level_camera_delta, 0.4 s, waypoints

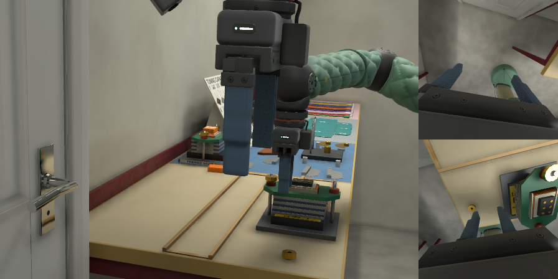R 166 293 1049, 0 100 0, 27 0 96, 40. L 43 102 488, 0 100 0, 28 0 96, 110. Base. Camera 422, 1 19 98, 100 -4 0

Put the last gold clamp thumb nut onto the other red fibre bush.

R503527450500422500501 L500500500 B500500500
